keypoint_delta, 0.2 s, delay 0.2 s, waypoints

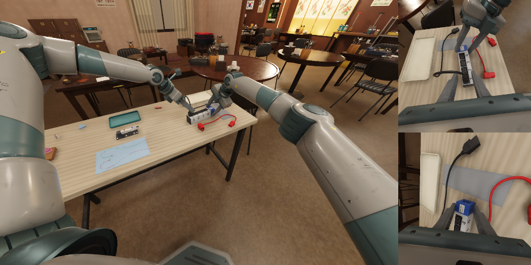R 74 450 706, -32 86 40, 49 51 -71, 55. L -50 394 637, 53 79 32, 53 -1 -85, 42. Camera 487, 0 67 74, 100 0 0

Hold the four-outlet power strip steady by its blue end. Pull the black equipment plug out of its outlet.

R504527502505513482492496498 L502526494499496513500496503
